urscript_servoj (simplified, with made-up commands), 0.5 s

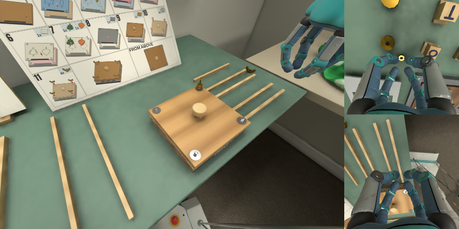R joints 31 82 -42 138 -103 85 102, 291 -342 929, 0 0 -100, -75 66 0, 17, tips 0 -15 123, 15 0 123, 0 15 123, -15 0 123. L joints 39 99 -98 66 -43 45 -156, 219 761 840, 0 1 -100, -36 -93 -1, 20, tips 0 17 123, 17 0 123, 0 -16 123, -16 0 123. Torso joints 487. Base. Head -20 50. Camera 148 -26 1076, 60 -22 -77, -34 -94 0
right: servoj([0.5448, 1.4395, -0.7396, 2.4029, -1.7971, 1.4752, 1.7858])
right: rq_move(221)
right: set_thumb([0.000, -0.015, 0.123])
right: set_index([0.015, 0.000, 0.123])
right: set_middle([0.000, 0.015, 0.123])
right: set_ring([-0.015, 0.000, 0.123])
left: servoj([0.6894, 1.7262, -1.7160, 1.1488, -0.7480, 0.7781, -2.7265])
left: rq_move(215)
left: set_thumb([0.000, 0.017, 0.123])
left: set_index([0.017, 0.000, 0.123])
left: set_middle([0.000, -0.016, 0.123])
left: set_ring([-0.016, 0.000, 0.123])
set_torso([0.487])
set_base([0.000, 0.000, 0.0000])
set_head([-0.3498, 0.8731])

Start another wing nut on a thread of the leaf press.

right: set_thumb([0.000, -0.014, 0.123])
left: servoj([0.6577, 1.6796, -1.7132, 1.1115, -0.7226, 0.7541, -2.7280])
left: rq_move(214)
left: set_middle([0.000, -0.017, 0.123])
left: set_ring([-0.017, 0.000, 0.123])
set_base([0.000, 0.000, -0.0005])
